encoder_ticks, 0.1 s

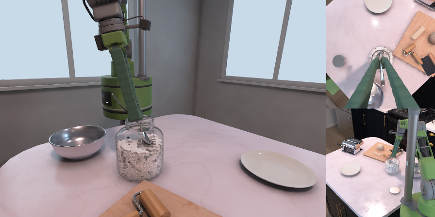R joints -59 53 62 15 65 88, 386 662 180, -19 14 -97, 59 81 0, 6. Torso joints 129. Camera 643 1084 324, -63 -73 -26, -76 65 2
1380,2656,2749,2216,2782,3055,6,129

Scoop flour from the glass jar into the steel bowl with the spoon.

1370,2665,2752,2209,2767,3065,0,129
